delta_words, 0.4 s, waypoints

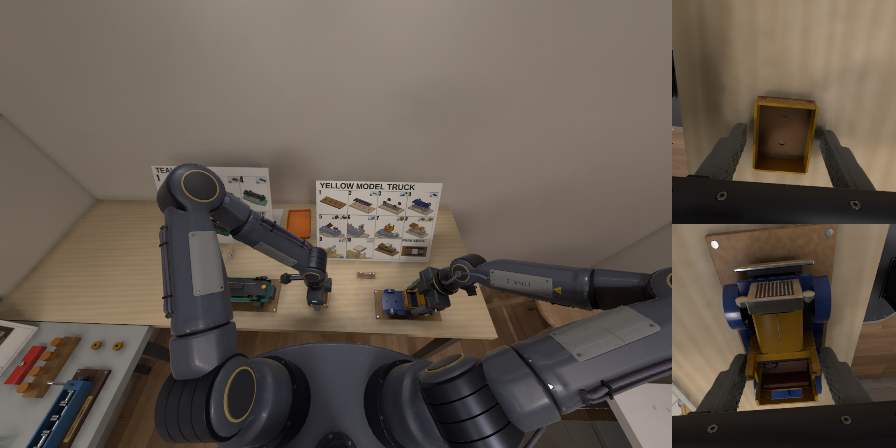R 246 726 274, -37 93 1, -3 0 -100, 66. L -59 758 296, 0 100 -1, 4 1 100, 68. Base. Camera 1581, 0 78 63, 100 0 0

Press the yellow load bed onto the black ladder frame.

R right 0 tipaway 0 open 7 L right 0 tipaway 0 close 25 B500500500
